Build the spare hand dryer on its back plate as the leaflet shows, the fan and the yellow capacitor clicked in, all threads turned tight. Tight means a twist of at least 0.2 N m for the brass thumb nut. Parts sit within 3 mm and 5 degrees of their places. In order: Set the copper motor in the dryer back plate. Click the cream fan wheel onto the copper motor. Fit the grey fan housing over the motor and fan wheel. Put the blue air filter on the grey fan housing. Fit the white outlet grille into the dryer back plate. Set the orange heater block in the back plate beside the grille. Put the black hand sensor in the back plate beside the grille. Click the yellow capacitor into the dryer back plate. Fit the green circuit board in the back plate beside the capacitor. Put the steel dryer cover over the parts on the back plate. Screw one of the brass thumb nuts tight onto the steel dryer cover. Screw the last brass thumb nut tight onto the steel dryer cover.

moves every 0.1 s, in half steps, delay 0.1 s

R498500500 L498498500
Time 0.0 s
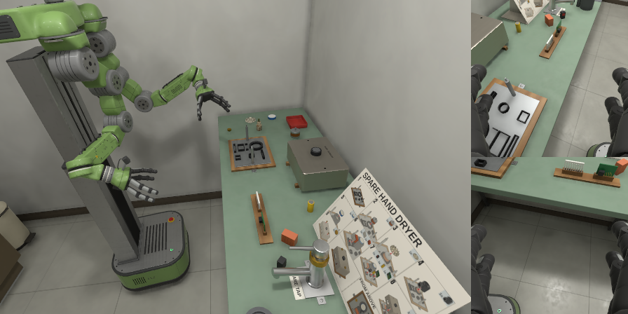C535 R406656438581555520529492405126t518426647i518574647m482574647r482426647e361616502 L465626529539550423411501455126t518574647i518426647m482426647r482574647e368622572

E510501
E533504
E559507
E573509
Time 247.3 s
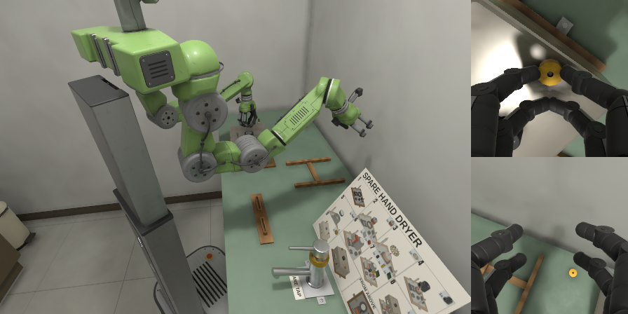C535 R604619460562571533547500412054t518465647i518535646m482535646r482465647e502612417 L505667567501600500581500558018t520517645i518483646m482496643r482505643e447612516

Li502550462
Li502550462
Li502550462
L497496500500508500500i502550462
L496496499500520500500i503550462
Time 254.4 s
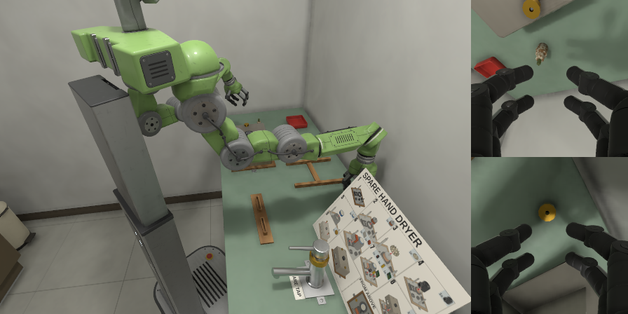C535 R607679437500600500588500453035t518474647i518525646m482526646r482474646e532607419 L496638583530588536410515540034t519525646i518475646m482475646r482525647e430608506

L491488511486446473500
L491488511485444474500
L491488511482444475500
L491486511482446475500
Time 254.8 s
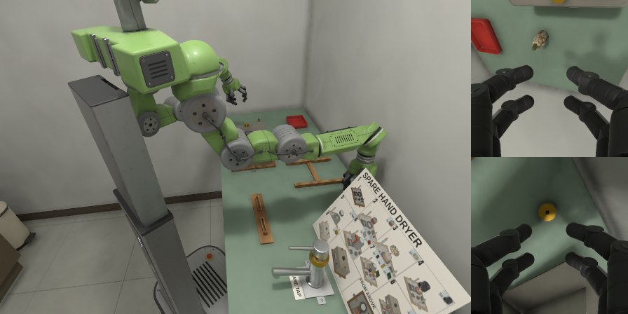C535 R607678437500600500588500453035t518474647i518525646m482526646r482474646e532607419 L495635585532586539406535499034t519525646i518475646m482475646r482525647e428607505

L491488511482446475500
L491488511483446473500
L491488511482446472500
L491486511482446472500
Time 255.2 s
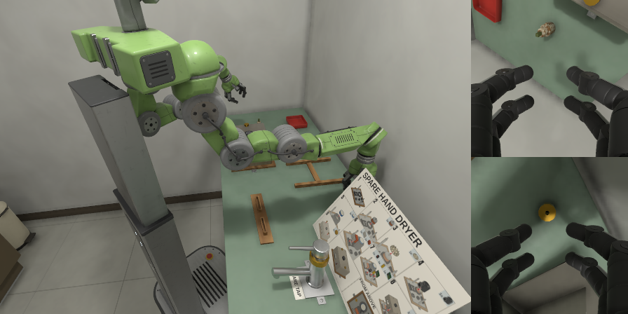C535 R607679437500600500588500453035t518474647i518525646m482526646r482474646e532607419 L494633588532585541423549459034t519525646i518475646m482475646r482525647e428605505

L491484511483446470500
L491488511483446470500
L490488512484446469500
L490486512484448469500
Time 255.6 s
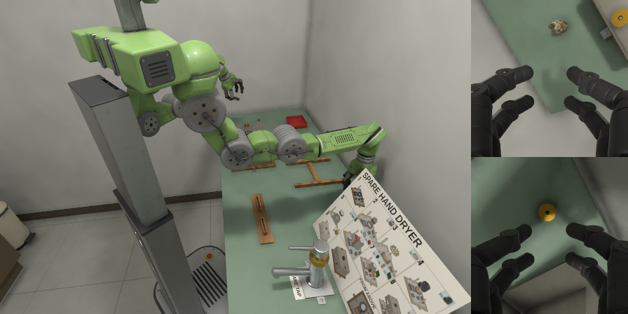C535 R607678437500600500588500453035t518474647i518525646m482526646r482474646e532607419 L492630591534583543462555425034t519525646i518475646m482475646r482525647e427604505

L490486512484448469500
L490486512483450468500
L490486512484450466500
L490486512482450465500
